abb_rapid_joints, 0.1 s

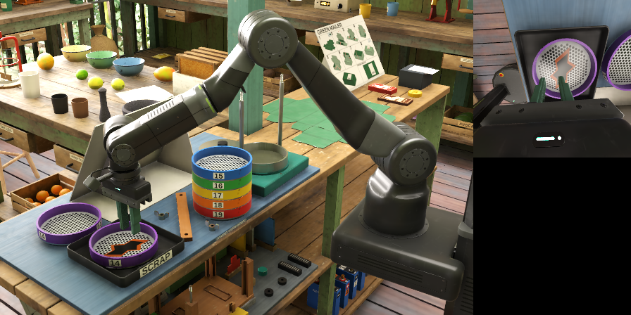R joints -45 56 61 0 63 139, 548 400 99, 0 0 -100, 100 -7 0, 26. Torso joints 528. Camera -261 1218 796, 49 -77 -42, -84 -54 0
MoveAbsJ [-45.2,55.8,61.1,0.0,63.2,139.1], vmax, fine, tool0;
g_MoveTo 25.5;
Set_torso [527.8];

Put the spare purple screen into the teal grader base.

MoveAbsJ [-42.1,59.8,50.6,0.0,69.7,136.0], vmax, fine, tool0;
g_MoveTo 25.4;
